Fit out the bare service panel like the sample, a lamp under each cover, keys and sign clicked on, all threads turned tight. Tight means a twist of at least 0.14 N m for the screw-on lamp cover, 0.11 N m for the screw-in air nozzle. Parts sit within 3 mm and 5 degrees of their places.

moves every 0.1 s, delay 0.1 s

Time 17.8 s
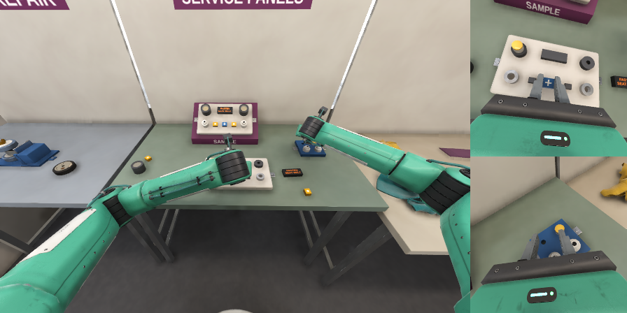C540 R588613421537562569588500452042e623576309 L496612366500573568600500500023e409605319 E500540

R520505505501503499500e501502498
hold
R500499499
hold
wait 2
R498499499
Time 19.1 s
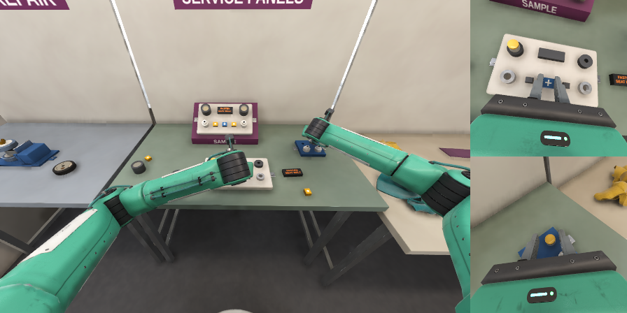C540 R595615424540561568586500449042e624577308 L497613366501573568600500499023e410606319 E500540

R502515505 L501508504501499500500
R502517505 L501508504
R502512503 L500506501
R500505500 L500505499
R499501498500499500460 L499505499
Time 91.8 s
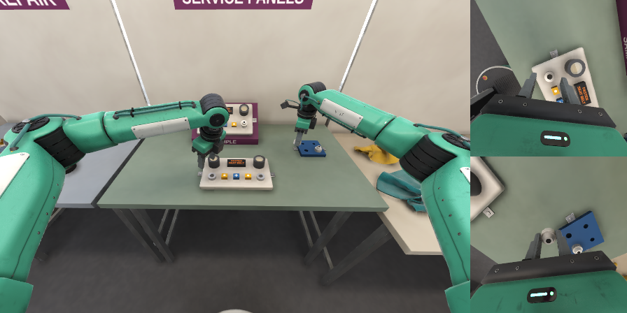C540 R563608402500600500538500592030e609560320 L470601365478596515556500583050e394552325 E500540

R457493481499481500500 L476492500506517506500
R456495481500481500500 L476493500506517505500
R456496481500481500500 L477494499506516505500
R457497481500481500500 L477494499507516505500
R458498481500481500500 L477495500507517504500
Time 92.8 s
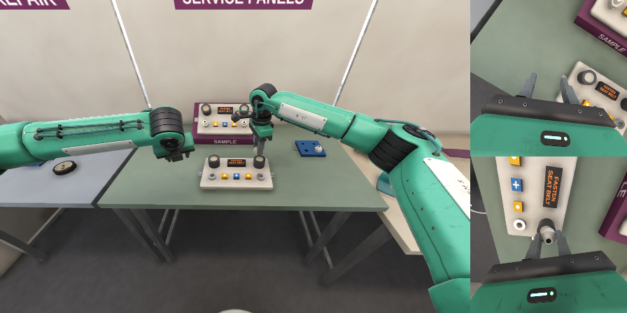C540 R517605382501600500469500595030e592559328 L445595366482584551594500533050e367549307 E500540

R458503480499481501500 L479498499508517502500
R458504481500481500500 L480499499508516501500
R458505481500482500500 L480500499508516500500
R458505481500481500500 L480501498508517500500
R460507482500482500500 L482502498508517499500
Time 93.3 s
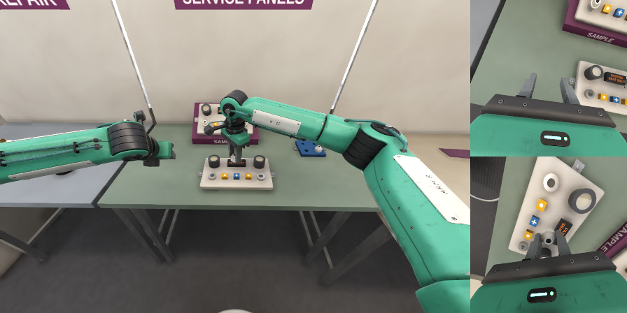C540 R494607372500600500438500578030e578560332 L434595366498575567600500503050e351553288 E500540

R462509483500482500500 L484503498508516499500
R468511485500484501500 L486504499507514499500
R476511488500488501500 L490504499505511499500
R487509493500493500500 L495503499503507499500
R495503497500497500500 L499500499502503499500
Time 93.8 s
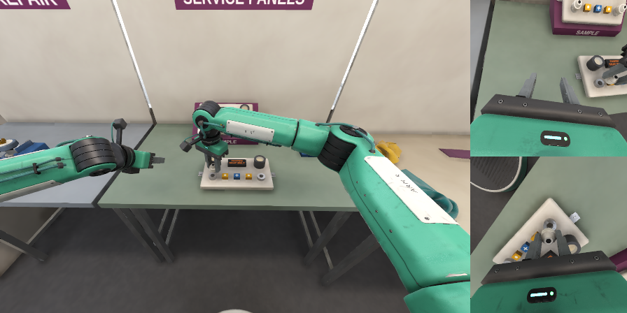C540 R475613364500600500416500555030e563563334 L425597366519565574597500475050e341558268 E500540

hold
hold
hold
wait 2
R502499499 L502499499
R503500499
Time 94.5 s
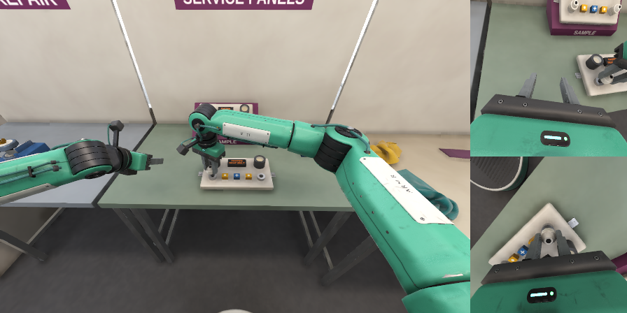C540 R474614364500600500416500554030e562563334 L424597366520564574596500474050e341558267 E500540

R503500499
hold
hold
R502504499
R502509499500501500500
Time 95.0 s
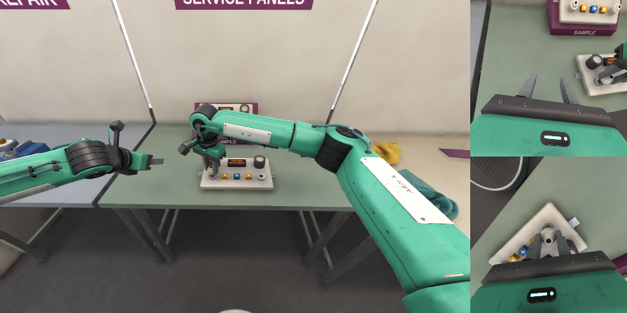C540 R474614364500600500416500554030e563563334 L425598366520564574596500473050e341558267 E500540

R502509499500508500500
R501506499501515500500
R501504499501519500500
R501505499500520501500
R501503498500520501500
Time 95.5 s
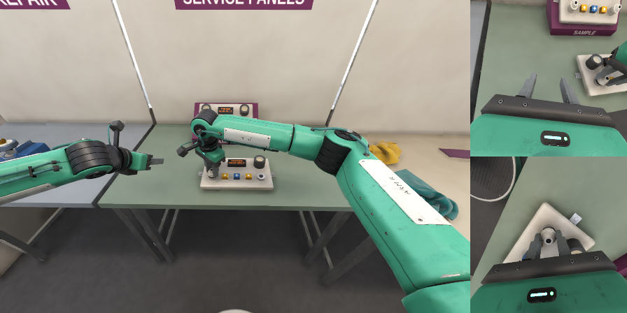C540 R475618364500600500430500571030e563565333 L425598365520564574596500474050e341558267 E500540

R501502498500518500500
R501502498500511500500
hold
hold
R501499499
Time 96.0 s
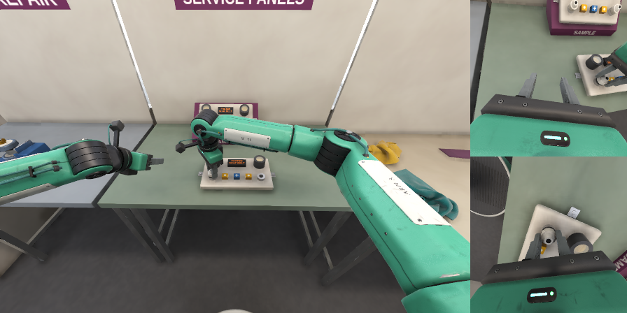C540 R475618364501600500446500584030e563565333 L425598366520564574596500474050e341558267 E500540

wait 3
R501500498500522501500
R501502498500545501500
R501502498500554501500
R501502498501555501500
R501501499501555501500
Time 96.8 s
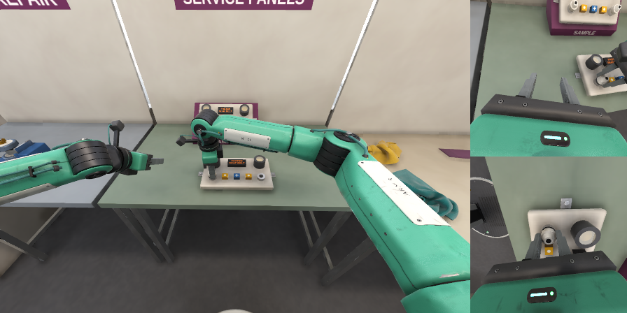C540 R475618364500600500495500600030e563566334 L425597366520564574596500474050e341558267 E500540

R501501499501555501500
R501501499501555501500
R501501499501555500500
R501501499501554500500
R501500499501555500500
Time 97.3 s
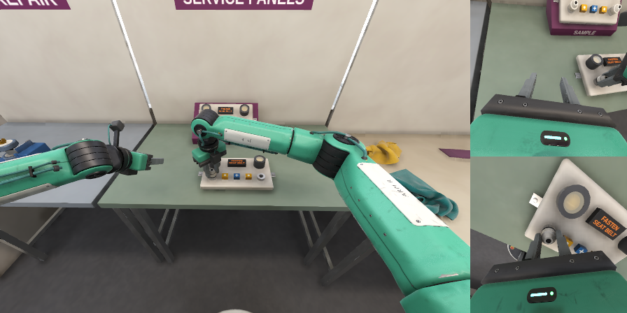C540 R475618364500600499582500558030e563568333 L425598366520564574596500474050e341558267 E500540

R501500499501555500500
R502500500501556500500
R502500500501555500500
R502500500501555500500
R502499499501555500500 L502499499
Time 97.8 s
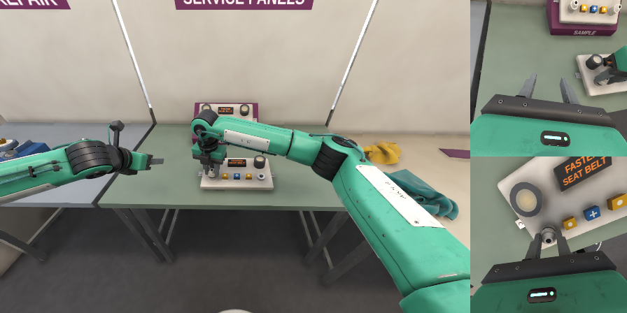C540 R475618364500600499592500462030e562570333 L425598366520564574596500474050e341558267 E500540

R502499499501555500500e497509499
R502499499501555500500
R503499499501551500512
R503499499501532500500
R502499499501512500500
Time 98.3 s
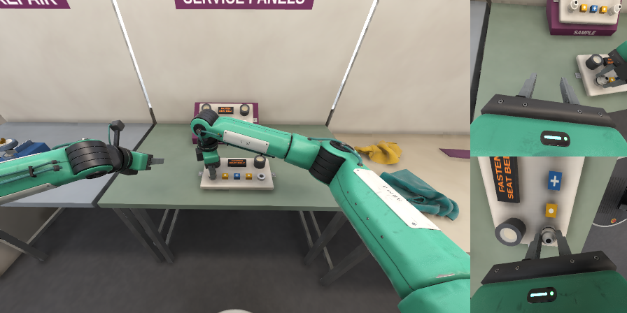C540 R475618364500600499512499401042e562574332 L425597365520564574596500474050e341558267 E500540

hold
R500499499
hold
hold
hold
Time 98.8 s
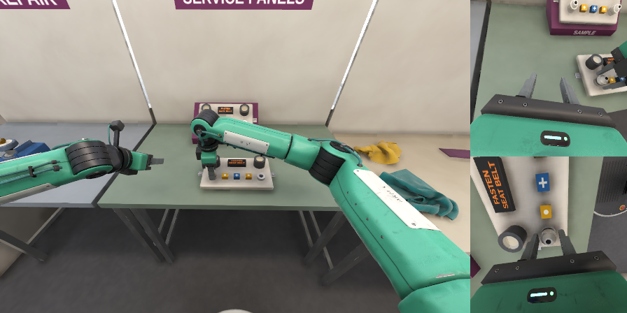C540 R475618364501600500508500400042e562574333 L425597366520564574596500474050e341558267 E500540

R501499499500477500500
R501499499500454500500
R501499499500445500500
R501499499500445500500
R501498499500444500500
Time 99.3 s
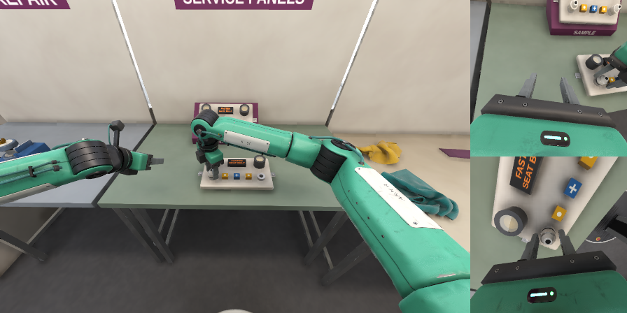C540 R475618364500600500566500425042e562572333 L425597366520564574596500474050e341558267 E500540

R501499499500444500500
R501499499500444500500
R501499499500444499500
R501499499500444499500
R501499499500445500500
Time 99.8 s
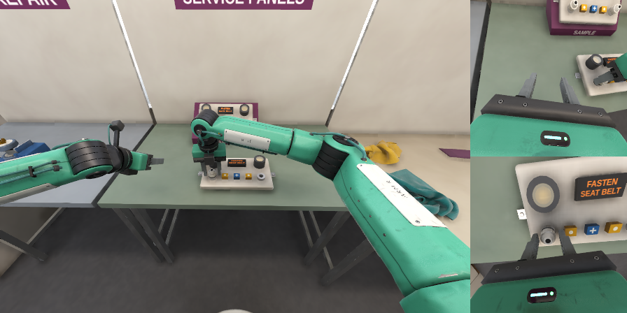C540 R475618364501600500598499518042e563569333 L425597366520564574596500474050e341558267 E500540

R501499499500444500500
R501499499500444500500
R501499499500444499500
R501499499500445499500
R501499499499444500500
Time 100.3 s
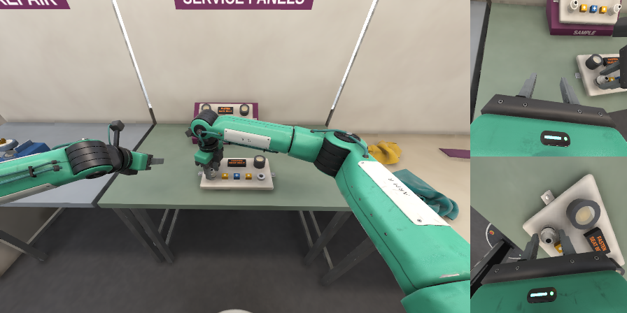C540 R475618364501600500535499594042e563566333 L425597366520564574596500474050e341558267 E500540

R501498499499444500500
R501499499500445500500
R500499499500445500500
R501499499500443499500
R501499499500443499500
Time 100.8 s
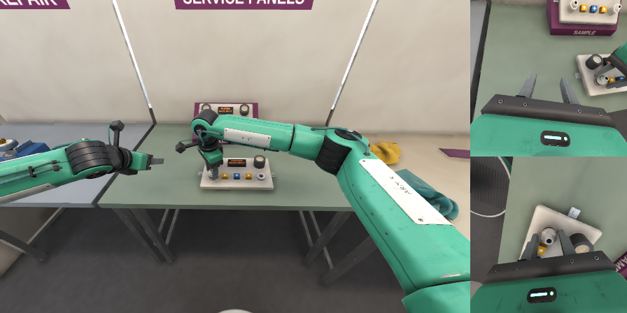C540 R475618364500600500438500578042e563565334 L425597366520564574596500474050e341558267 E500540

R501499499500444500500
R501499499499445500500e498502500
R501499499500444499500
R501499499500444500500
R501499499500444500500
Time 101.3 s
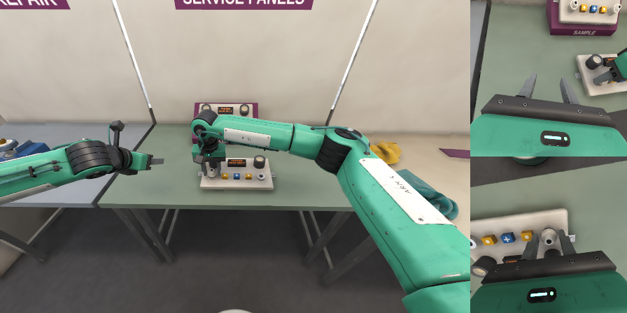C540 R475618364500600500401500486042e563564334 L425598365520564574596500474050e341558267 E500540

R501499499500447499500
R501499499500467499500
hold
R501499499
R501499499500500500479
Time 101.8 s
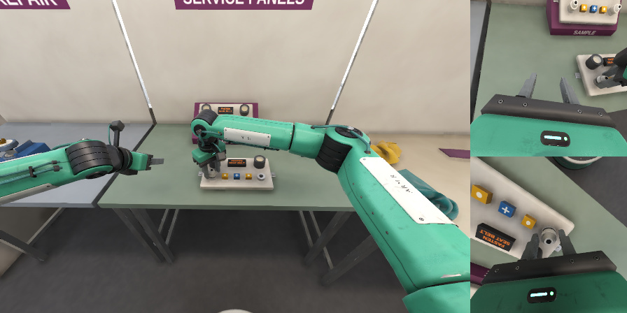C540 R475618364501600500426500432042e563563334 L425598366520564574596500474050e341558267 E500540

hold
hold
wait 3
R501499499500523501500
R501499499500546501500
R501499499500556501500
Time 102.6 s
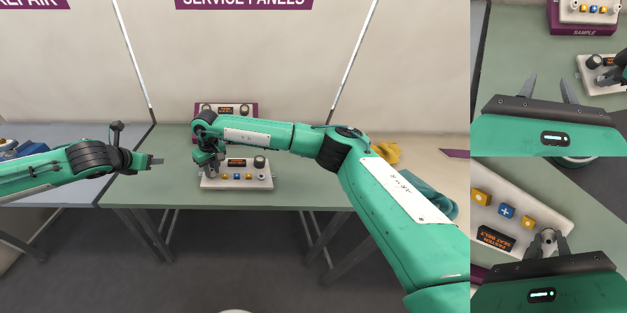C540 R475618364500600500419500442030e563563334 L425598366520564574596500474050e341558267 E500540

R501499499501557501500
R501499499501557501500
R502499499501556501500
R502499499501555501500
R502499499501556501500
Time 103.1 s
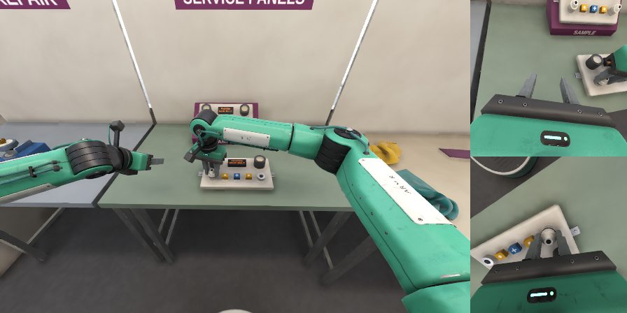C540 R475618364501600499413501548030e563564333 L425598365520564574596500474050e341558267 E500540

R502499499501557501500e501508499
R502499499502556501500
R502499499502556501500
R502499499502556501500
R502499499502556500500
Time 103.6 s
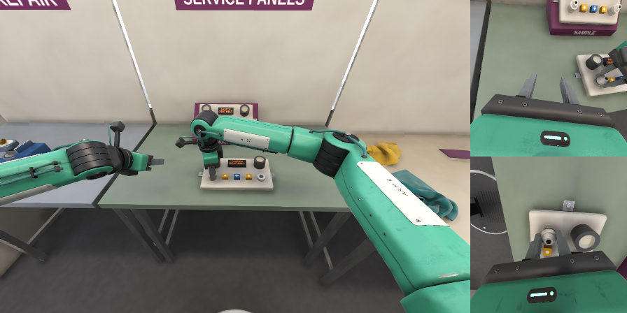C540 R475619364500600499487501599030e563567333 L425598365520564574596500473050e341558267 E500540

R502499499501556500500
R502499498501556500500
R502499498501556500500
R502499498501556500500
R502499498501556499500
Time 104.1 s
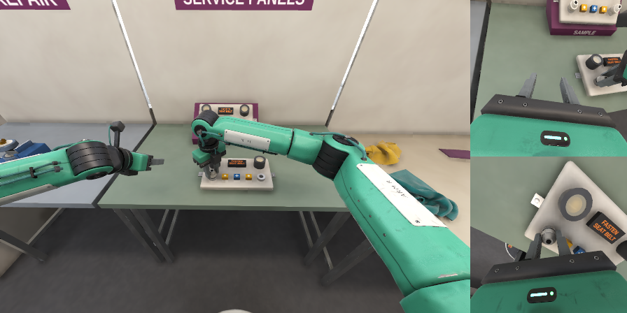C540 R475619364499600499579501561030e563569333 L425598365520564574596500474050e341558267 E500540

R502499498501556500500
R502499498500555500500
R502499498500555500500
R502499498500556500500
R502499498500557500500
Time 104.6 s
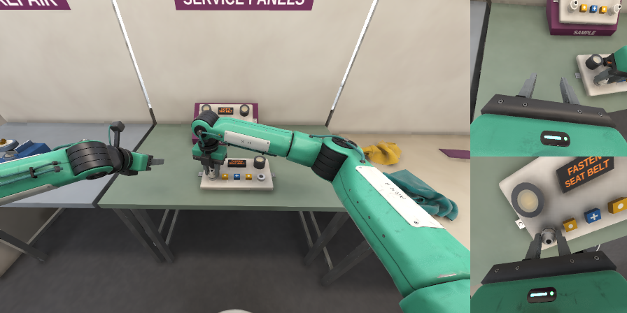C540 R475619364500600500593500465030e563571333 L425598365520564574596500474050e341558267 E500540

R501499498500557500500
R501499498500555501500
R501499498500552501512
R501499498501533500500
hold
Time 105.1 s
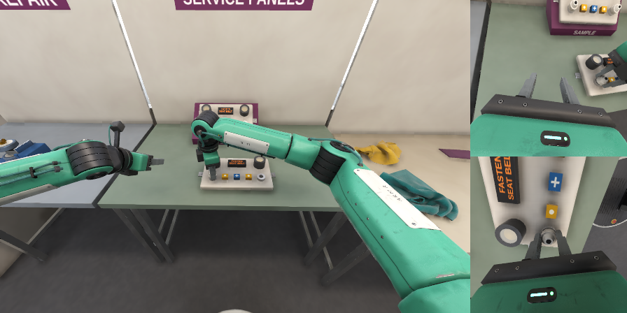C540 R475619364500600500519499402040e562574332 L425598365520564574596500474050e341558267 E500540

R501499499
hold
hold
R501499499500477500500
R501499499499454500500
R501499499499445500500
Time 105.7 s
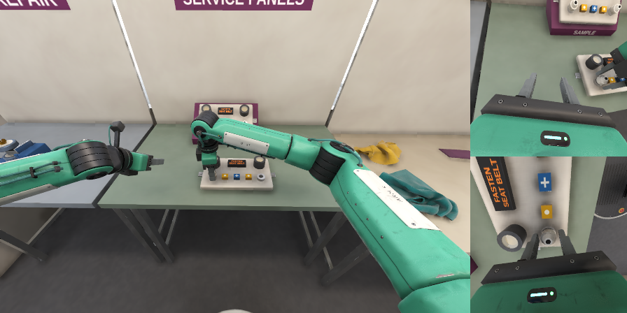C540 R475619364501600500530500405042e562573333 L425598366520564574596500474050e341558267 E500540

R501499499500444500500
R501498499500444500500
R501498499500444500500
R501499499500445500500
R501499499500445500500e499501500
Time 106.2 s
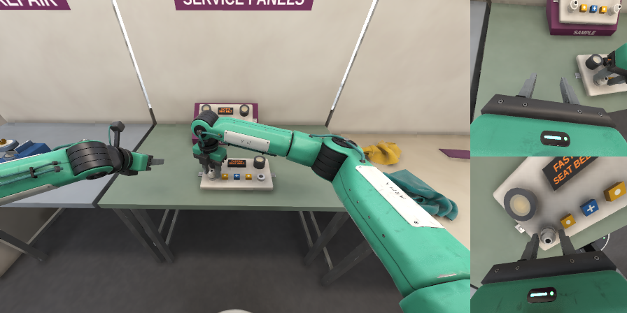C540 R475619364500600500594500467042e563570333 L425598366520564574596500474050e341558267 E500540

R501499499500444499500
R501499499500444499500
R501499499500443500500
R501499499500444500500
R501499499500444500500
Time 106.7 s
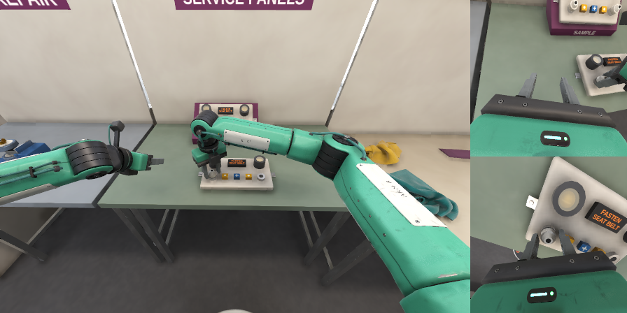C540 R475619364501600500577500564042e563568333 L425598366520564574596500474050e341558267 E500540

R501499499499445500500
R501499499499445500500
R501499499500444500500
R501499499500444500500
R501498499500443500500
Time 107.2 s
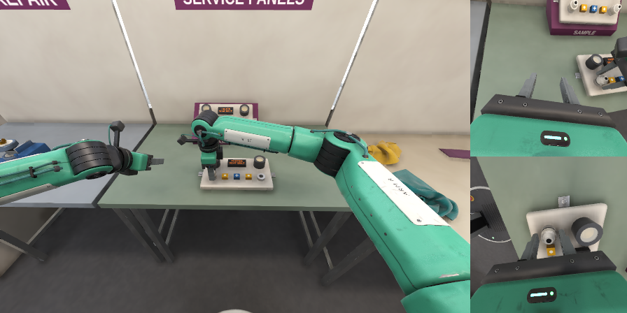C540 R475619364500600500485500599042e563566333 L425598366520564574596500474050e341558267 E500540

R500499499500444500500
R501499499500444499500
R501499499500444499500
R501499499500444500500
R501499499500444500500
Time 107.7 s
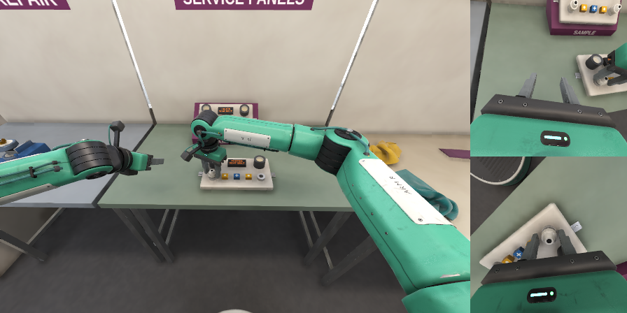C540 R475619364500600500407500537042e563564334 L425598366520564574596500474050e341558267 E500540

R501499499500445500500
R501499499500445499500
R501499499500448499500
R501499499500466500500
R501499499
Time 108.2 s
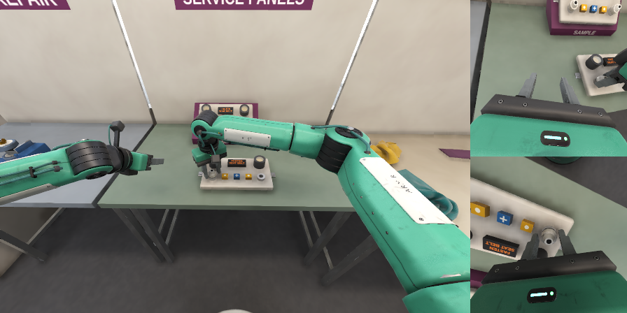C540 R475619364500600500423500436042e563563334 L425598366520564574596500474050e341558267 E500540

R501499499500498500500
R501499499500500500479
hold
hold
hold
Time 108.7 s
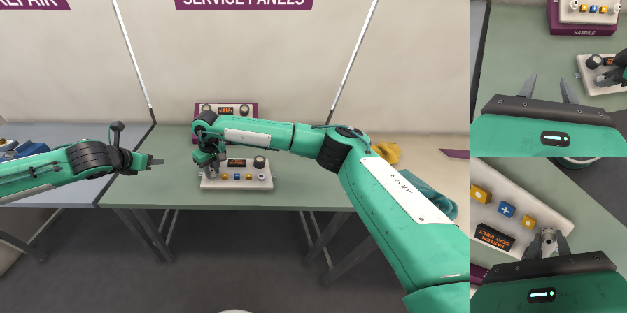C540 R475619364500600500427500432030e563563334 L425598366520564574596500474050e341558267 E500540

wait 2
R501499499500523500500
R501499499500546500500
R501499499500556500500e497505500
R501499499501556501500
R501499499501556501500
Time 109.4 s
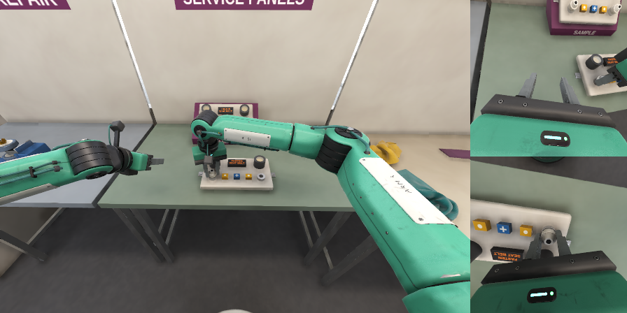C540 R475618364500600500402500479030e563563334 L425598366520564574596500474050e341558267 E500540

R502499499500556501500
R502499499500555501500
R502499499501556501500
R502499499501556501500
R502499499501557501500
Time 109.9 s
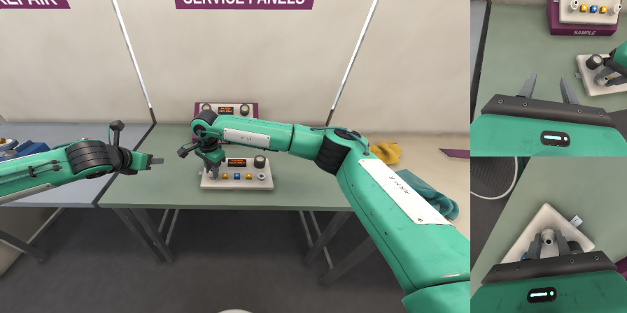C540 R475618364501600499432501573030e563564333 L425597365520564574596500474050e341558267 E500540

R502499499501556501500
R502499499501556501500
R502499499501556500500e500506499
R503499499501557500500
R503499498501557500500
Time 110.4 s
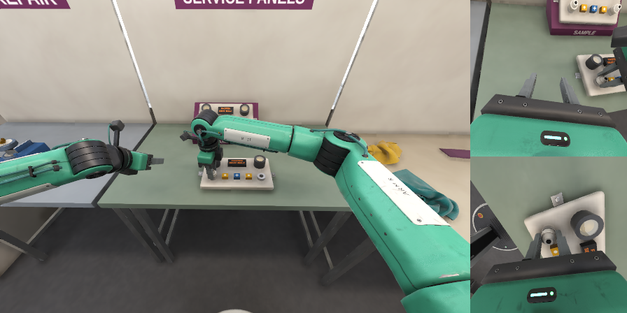C540 R474619364500600499528501596030e563567333 L425597365520564574596500473050e341558267 E500540

R503499498501556500500
R502499498501555499500
R502499498501555499500
R502499498501556500500
R502499498500556500500
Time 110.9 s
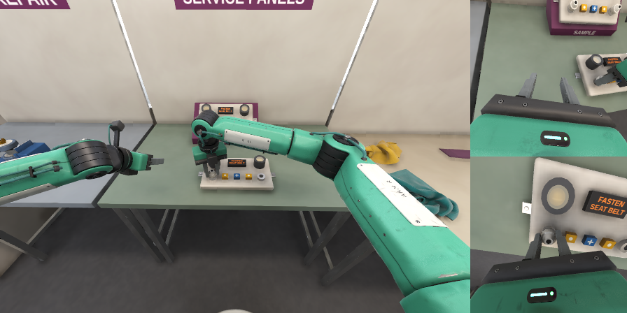C540 R474619364499600500597501524030e563569333 L425598365520564574596500474050e341558267 E500540

R502499498500556500500
R502499498500556500500e497509499
R502499498500556500500
R501499498500556500500
R501499498500556500500
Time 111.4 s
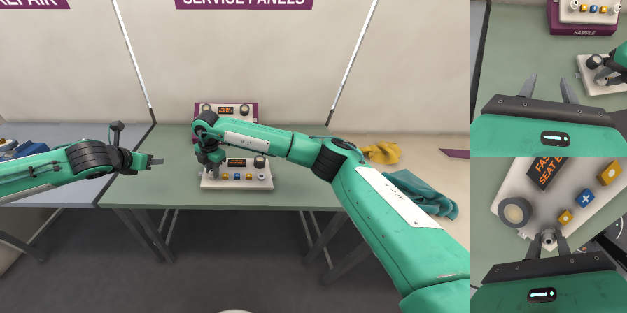C540 R475619364500600500571500430030e563572333 L425598365520564574596500474050e341558267 E500540

R501499498500552501512
R501499498500533500500
R501499498500512500500
R501499499
hold
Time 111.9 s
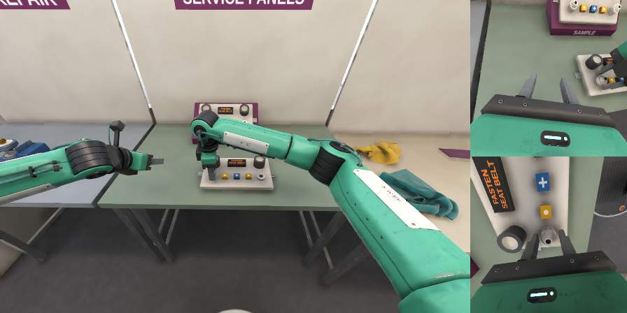C540 R475619364500600500508500400042e562574333 L425598365520564574596500474050e341558267 E500540

hold
R501499499500477500500
R501499499500454500500
R501499499500445500500
R501498499500445500500
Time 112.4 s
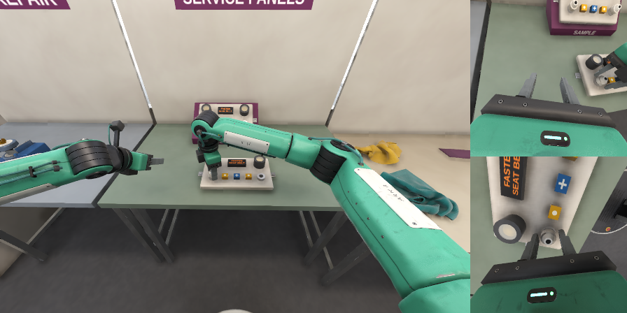C540 R475619364500600500557500418042e562572333 L425598366520564574596500474050e341558267 E500540

R501498499500444500500
R501499499500444500500
R501499499500444500500
R501499499500444499500
R501499499500445499500
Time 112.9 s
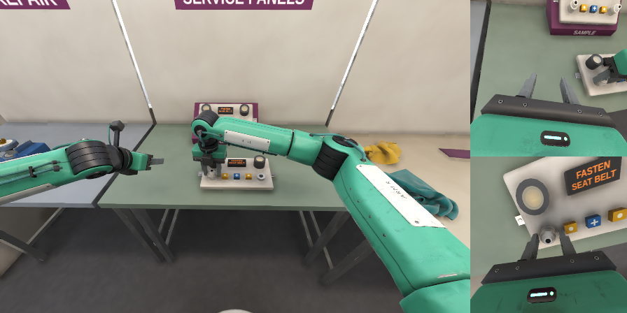C540 R475619364500600500600500497042e563570333 L425598366520564574596500474050e341558267 E500540

R500499499500444500500
R501499499500444500500
R501499499500443500500
R501499499500444500500
R501499499500444500500
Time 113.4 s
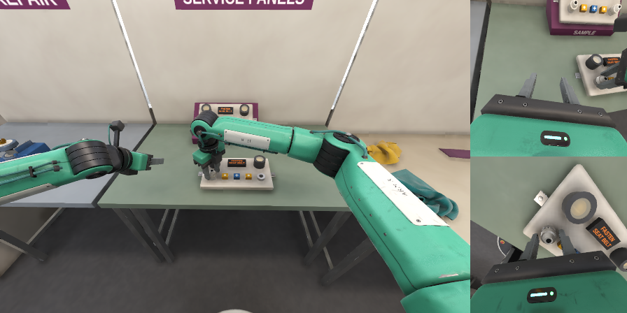C540 R475619364500600500554500584042e563567333 L425598366520564574596500474050e341558267 E500540

R501499499500444500500
R501498499499444499500
R501498499500444499500
R501499499500443500500
R501500499500444500500
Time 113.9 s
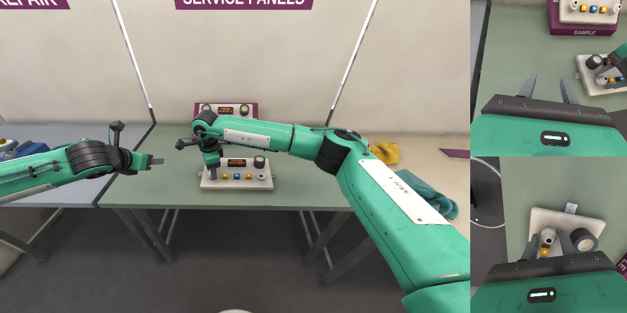C540 R475619364500600500455500589042e563565333 L425598366520564574596500474050e341558267 E500540

R501499499500445499500e497502500
R501499499500444499500
R501499499499445500500
R501499499499445500500
R501499499500444499500
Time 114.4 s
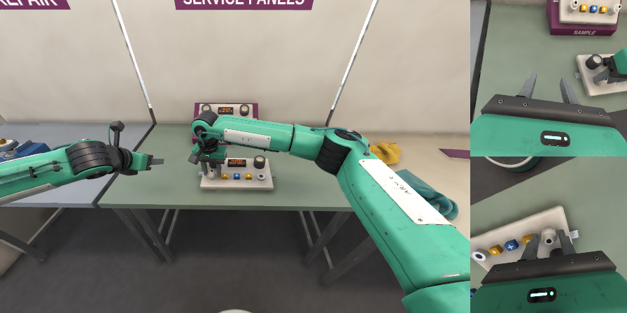C540 R475619364500600500400500508042e563565334 L425598366520564574596500474050e341558267 E500540

R501499499500443499500
R501499499500448500500
R501499499500468500500
R501499499500487500500
hold
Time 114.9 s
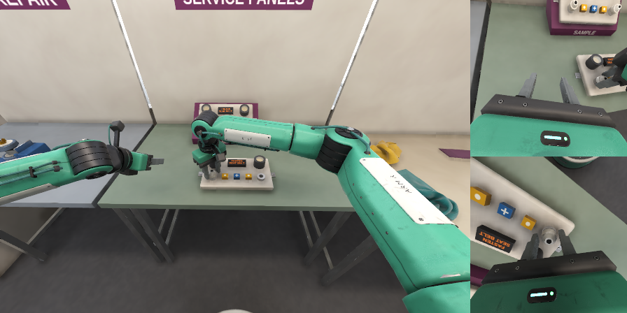C540 R475619364500600500426500433042e563563334 L425598366520564574596500474050e341558267 E500540

R501499499500500500481
R501499499500501500500
hold
hold
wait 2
R501499499500523500490
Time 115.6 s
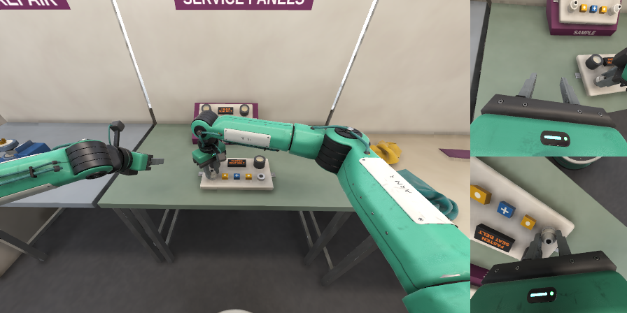C540 R475619364500600500426500432030e563563334 L425598366520564574596500474050e341558267 E500540

R501499499501546500500
R501499499501555501500
R501499499501555501500
R502499499501556501500
R502499499501556501500
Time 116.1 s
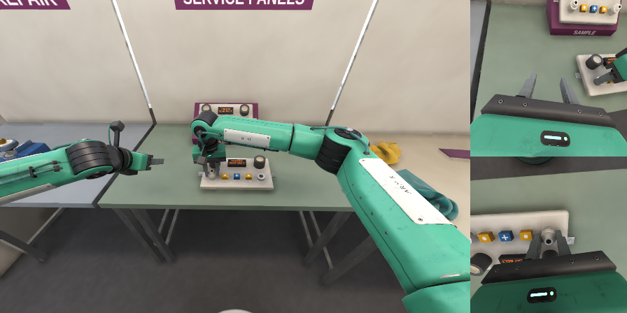C540 R475619364501600500400501499030e563564334 L425598366520564574596500474050e341558267 E500540

R502499499501555501500
R502499499501556501500
R502499499501556501500
R502499499501556501500
R502499499501556501500
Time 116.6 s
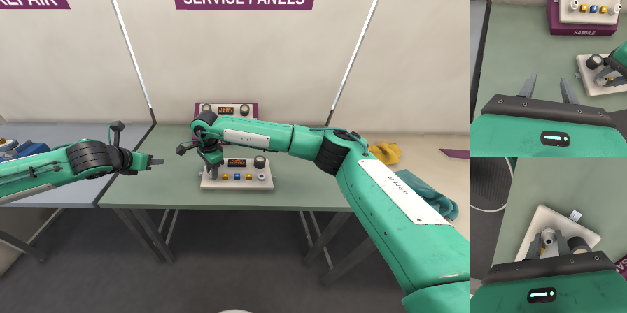C540 R475619364501600499448501585030e563565333 L425598365520564574596500474050e341558267 E500540

R502499499502556501500
R502499499502556500500e500507499
R502499499501555500500
R502499498501556500500
R502499498501557500500
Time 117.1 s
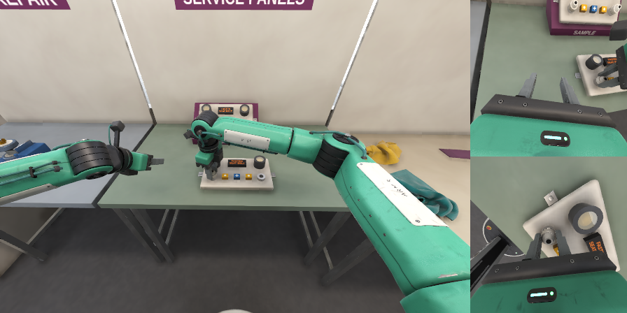C540 R474619364500600499546501589030e563568333 L425598365520564574596500473050e341558267 E500540

R502499498501556500500
R502499498501555500500
R502499498501556500500
R502499498500556500500
R502499498500556500500
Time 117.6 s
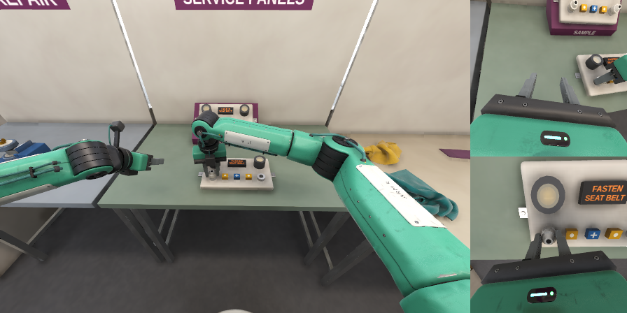C540 R475619364500600500600500505030e563570333 L425598365520564574596500474050e341558267 E500540

R502499498500553500500
R502499498500544500500
R502499498500533500500
R501499498500528500500
R501499498500525500500
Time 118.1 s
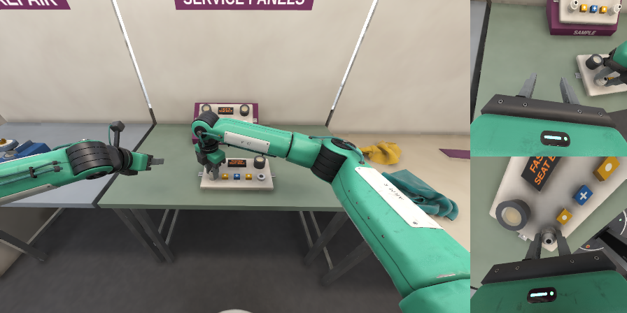C540 R475619364500600500570500428030e563572333 L425598365520564574596500474050e341558267 E500540

R502499499500517500500
hold
hold
R501499499500500500500
hold
hold
